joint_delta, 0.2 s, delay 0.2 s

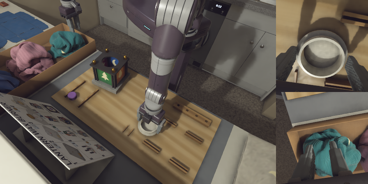R joints 13 28 20 115 0 17 56, 383 -262 207, 0 0 -100, 94 35 0, 30. L joints 34 49 38 95 -11 -1 -3, 316 360 43, 0 -1 -100, -34 94 0, 94. Torso joints 817. Base. Camera 595 617 720, -39 -50 -78, -83 56 6

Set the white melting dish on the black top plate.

L500505498496500502500482 B500500500
